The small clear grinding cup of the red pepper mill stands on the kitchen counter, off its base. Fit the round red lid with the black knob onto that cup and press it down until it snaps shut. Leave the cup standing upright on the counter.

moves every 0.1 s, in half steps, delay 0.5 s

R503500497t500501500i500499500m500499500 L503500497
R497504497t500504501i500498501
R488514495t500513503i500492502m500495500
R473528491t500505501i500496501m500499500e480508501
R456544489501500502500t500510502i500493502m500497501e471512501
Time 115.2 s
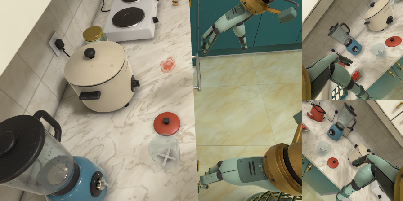C553 R528597355500600500400500508080t513490603i518589604m503590605e591583376 L516605273500600500600500492081t513510603i518411604m503411605e552557215

R441560487t500498499i500499499m500496500e468506498
R432570485501502504500t500506501i500496501m500496500
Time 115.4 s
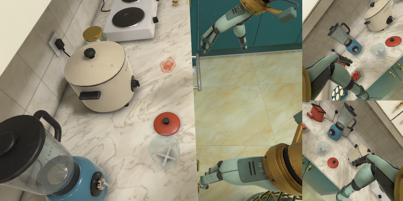C553 R528597355500600500400500508080t513490603i518588605m503589605e591584376 L516605273500600500600500492081t513510603i518411604m503411605e552557215

R429574484t500514501i500491501m500494500
R429576484t500499500i500500499m500501500
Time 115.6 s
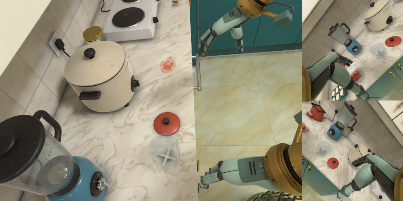C553 R526599355500600500400500508077t513496605i518584606m503587605e591583376 L516605273500600500600500492081t513510603i518411604m503411605e552557215

R432578485499500504500t500503500i500498500m500498500
R434580484t500493498i500504498m500497499
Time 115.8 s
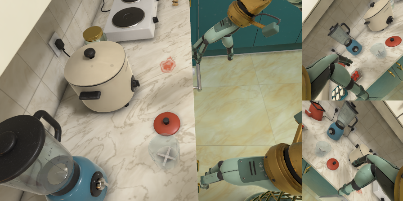C553 R520604354500600500400500508072t513499606i518582606m503586606e588585376 L516605273500600500600500492081t513510603i518411604m503411605e552557215

R436582484i500499499
R436584486501502504500t500497499m500495500
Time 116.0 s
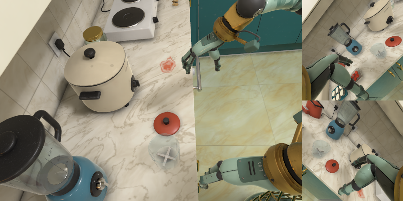C553 R512613352500600500400500509069t513500606i518580606m503583605e584584375 L516605273500600500600500492081t513510603i518411604m503411605e552557215

R443584488502502506500t500501499i500496499m500495500e435528472
R449584489t500504500i500495500m500494501e441538472
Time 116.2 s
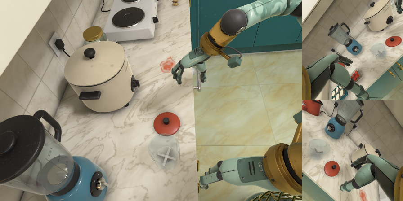C553 R505619351500600500400500509059t513507606i518576607m503582606e579583374 L516605273500600500600500492081t513510603i518411604m503411605e552557215

R463578491i500495500m500495500
R476566494t500505500i500496500m500495500
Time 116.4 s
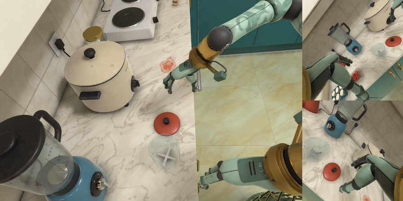C553 R496630349499600500400499509063t513503606i518578606m503580605e573583371 L516605273500600500600500492081t513510603i518411604m503411605e552557215

R486548495501500504500i500496500m500495500
R497530497t500504500 L503500497
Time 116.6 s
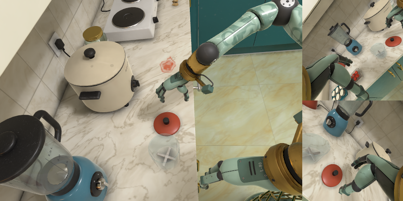C553 R489640348498600500400498510063t513501605i518577605m504578605e565584368 L516605273500600500600500492081t513510603i518411604m503411605e552557215

R501516498t500502500i500498500m500499500
R503506497t500510500i500492500m500497500
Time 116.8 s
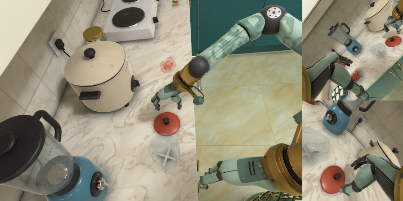C553 R483649347498600500401498510058t513503605i518574605m504574605e559588365 L516605273500600500600500492081t513510603i518411604m503411605e552557215

Rt500502500i500499500m500499500
Rt500508500i500495500m500497500
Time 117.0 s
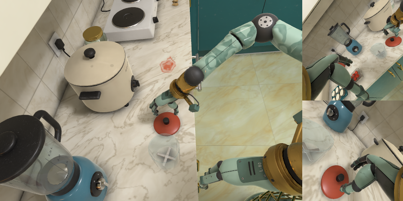C553 R481656347497600500401497510053t513506605i518571605m504571605e555591363 L516605273500600500600500492081t513510603i518411604m503411605e552557215

Rt500497500i500503500m500501500
Ri500503500
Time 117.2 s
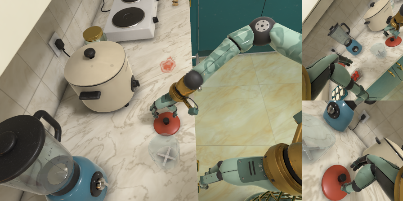C553 R480658346496600501401496510049t513508605i518569605m504569605e554593362 L516605273500600500600500492081t513510603i518411604m503411605e552557215

hold
R507498496
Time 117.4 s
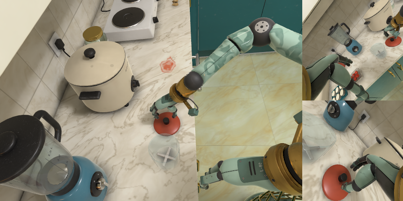C553 R480659346496600501401496510046t513509605i518568605m504569605e553593362 L516605273500600500600500492081t513510603i518411604m503411605e552557215

R507498494
hold
hold
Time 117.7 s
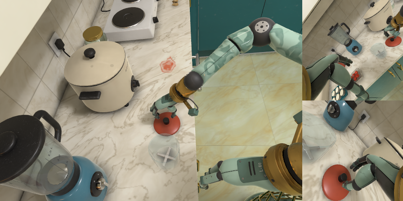C553 R480659346496600501401496510039t513514605i518565605m504567605e553593362 L516605273500600500600500492081t513510603i518411604m503411605e552557215

hold
R503508497t500503500i500498500m500499500
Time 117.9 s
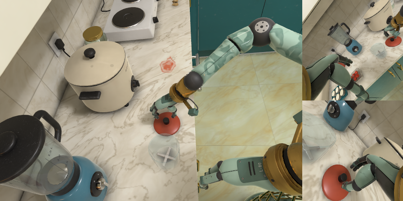C553 R480659346496600501401496510045t513511605i518568605m504568605e553593362 L516605273500600500600500492081t513510603i518411604m503411605e552557215

R504518499t500508499i500495500m500497499
R506526498t500503500i500498500m500499500
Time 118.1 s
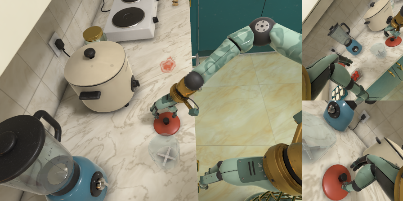C553 R481659346496600501401496510046t513510605i518569605m504569605e554593362 L516605273500600500600500492081t513510603i518411604m503411605e552557215

R505532497499500502500t500507499i500495500m500497500
R503528497t500501500i500499500m500500501
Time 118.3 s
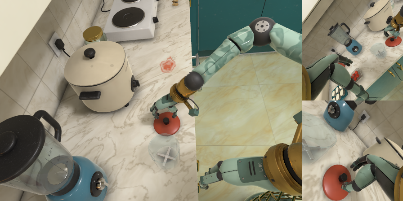C553 R481659346496600501401496510046t513510605i518569605m504569605e554593362 L516605273500600500600500492081t513510603i518411604m503411605e552557215

R503518497t500507499i500495500m500497500
R503508497t500498500i500501500
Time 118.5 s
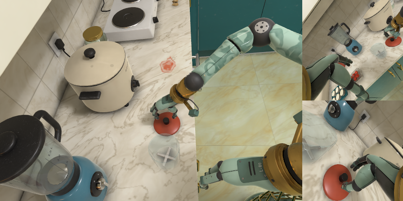C553 R481660346496600501401496510044t513511605i518568605m504568605e553593362 L516605273500600500600500492081t513510603i518411604m503411605e552557215

Ri500501500
Ri500502500
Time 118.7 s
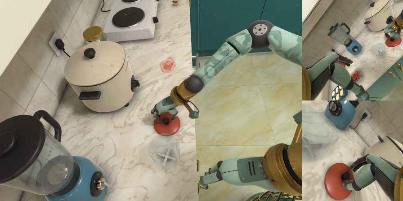C553 R481663346496600501401496510039t513515604i518565605m504567605e553595361 L516605273500600500600500492081t513510603i518411604m503411605e552557215

Rt500503500i500496500m500496500
Rt500511500i500488500m500488500
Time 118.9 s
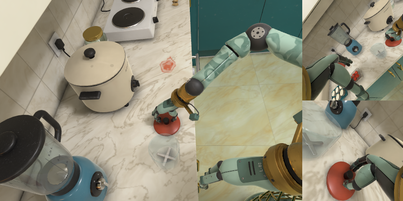C553 R481666346495600500401495510035t513517604i518564605m504566605e552597361 L516605273500600500600500492081t513510603i518411604m503411605e552557215

Rm500488500
Rt500502500i500499500m500499500
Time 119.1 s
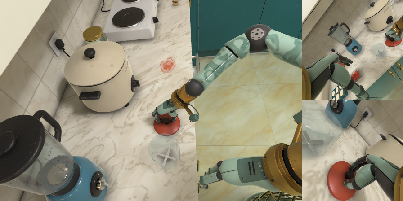C553 R480667346495600500401495510033t513518604i518563605m504564605e552597361 L516605273500600500600500492081t513510603i518411604m503411605e552557215

Rt501507499i500496499m500499499
R505500497t501513496i500493497m500498498
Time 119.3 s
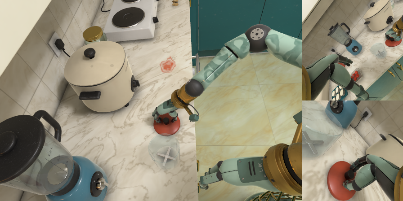C553 R480667346495600500401495510036t513516604i518564605m504564605e552597361 L516605273500600500600500492081t513510603i518411604m503411605e552557215

Rt501515495i499490497m500496498
Rt501514496i499489497m500495499
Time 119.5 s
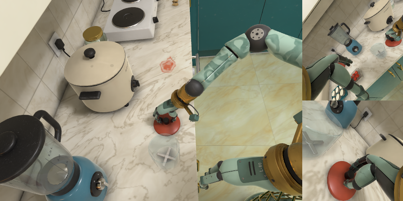C553 R480667346495600500401495510024t513521604i518558605m504558605e552597361 L516605273500600500600500492081t513510603i518411604m503411605e552557215

Rm500495499
hold
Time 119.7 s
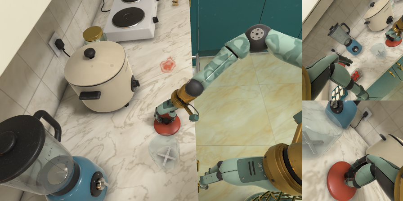C553 R480667346495600500401495510021t513522604i518556606m504556605e552597361 L516605273500600500600500492081t513510603i518411604m503411605e552557215

hold
R505488497
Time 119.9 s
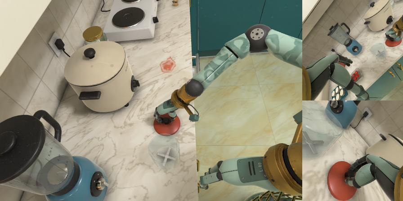C553 R481667346495600500401495510017t513525604i518555605m504555605e552597361 L516605273500600500600500492081t513510603i518411604m503411605e552557215

R505474497
R505454497500496500500
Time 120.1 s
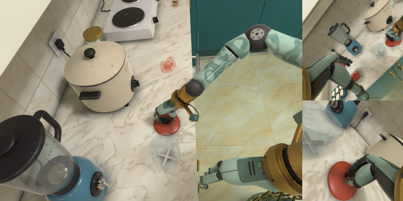C553 R481667346495600500401495510017t513526604i518555605m503555605e552597361 L516605273500600500600500492081t513510603i518411604m503411605e552557215

R505436495500494500500
R503418489500492500500e511468503
R504408482502492499500e511470501
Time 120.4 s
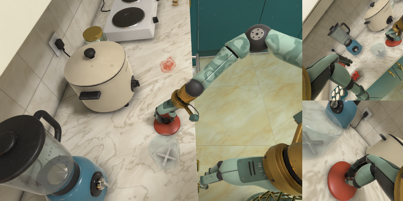C553 R481667346495600500401495510017t513525604i517555605m503555605e552597361 L516605273500600500600500492081t513510603i518411604m503411605e552557215

R504404474500490500500
R501406467500490500500
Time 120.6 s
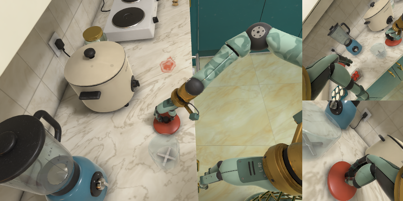C553 R481664346495600500401495510017t513525604i517555605m503555605e553596362 L516605273500600500600500492081t513510603i518411604m503411605e552557215

R502412452500492500500
R502426435500492500500
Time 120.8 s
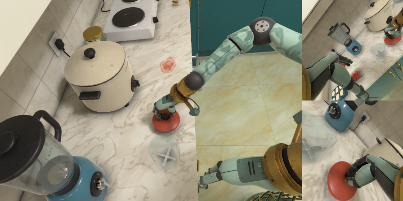C553 R481657346495600500400495507017t513525604i517555605m503555605e554592362 L516605273500600500600500492081t513510603i518411604m503411605e552557215

R499452419500490500500
R501482409500490500500
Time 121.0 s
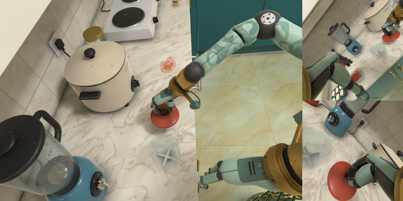C553 R481647345495600500400495504017t513525604i517555605m503555605e556588363 L516605273500600500600500492081t513510603i518411604m503411605e552557215

R500514413500492500500e466500459
R501536425500492500500e466514466
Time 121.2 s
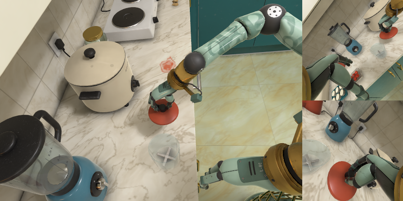C553 R480637341495600500400495500017t513525604i517555605m503555605e557584362 L516605273500600500600500492081t513510603i518411604m503411605e552557215

R502546446
R503544466498496501500
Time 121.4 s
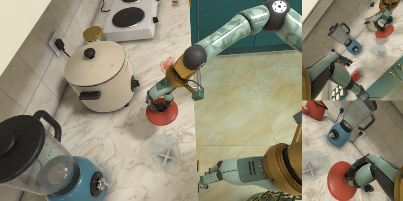C553 R480629335495600500400495497017t513525604i517555605m503555605e556580360 L516605273500600500600500492081t513510603i518411604m503411605e552557215

R504534484498496501500
R504522493
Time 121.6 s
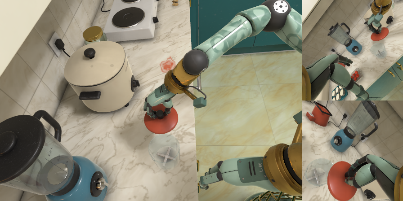C553 R480626325495600500400495494017t513525604i517555605m503555605e554577355 L516605273500600500600500492081t513510603i518411604m503411605e552557215

R503510497500498500500
R504504499
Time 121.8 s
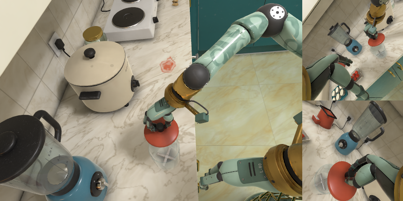C553 R480630317495600500401495491017t513525604i517555605m503555605e550578351 L516605273500600500600500492081t513510603i518411604m503411605e552557215

hold
hold
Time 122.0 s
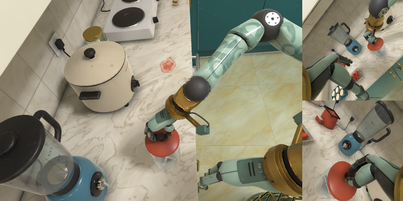C553 R479635313495600500401495489017t513525604i517555605m503555605e548579349 L516605273500600500600500492081t513510603i518411604m503411605e552557215

hold
hold
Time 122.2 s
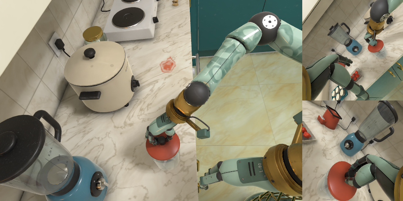C553 R479638312495600499401495488017t513525604i517555605m503555605e548580349 L516605273500600500600500492081t513510603i518411604m503411605e552557215

hold
R504500501
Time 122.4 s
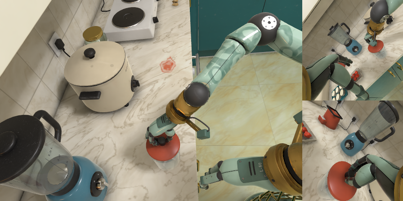C553 R479638312496600499401496488017t513525604i517555605m503555605e547581349 L516605273500600500600500492081t513510603i518411604m503411605e552557215

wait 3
R503508497
R503516497
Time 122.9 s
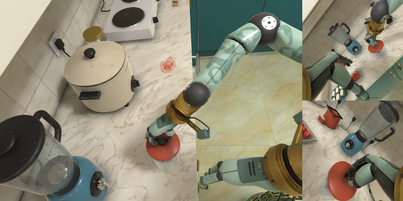C553 R479638312496600499401496488017t513525604i517555605m503555605e547581349 L516605273500600500600500492081t513510603i518411604m503411605e552557215

R501518498
R501518498
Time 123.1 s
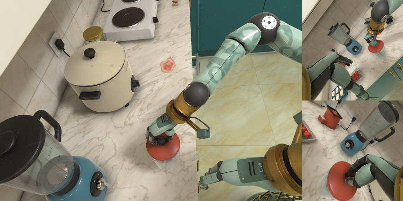C553 R479638312496600499401496488017t513525604i517555605m503555605e548581349 L516605273500600500600500492081t513510603i518411604m503411605e552557215

R504516499
R504512499
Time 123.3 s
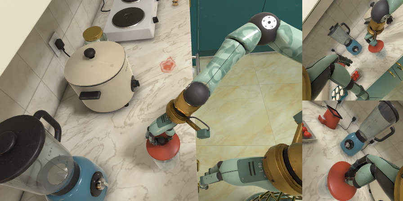C553 R479638312496600499401495488017t513525604i517555605m503555605e548581349 L516605273500600500600500492081t513510603i518411604m503411605e552557215

R504510499
R504510499
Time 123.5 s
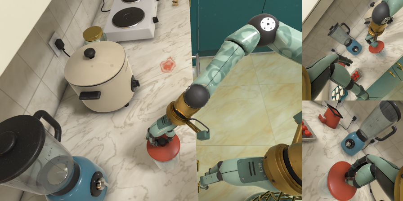C553 R479641312496600499401496488017t513525604i517555605m503555605e547581349 L516605273500600500600500492081t513510603i518411604m503411605e552557215

R506512498
R504516499
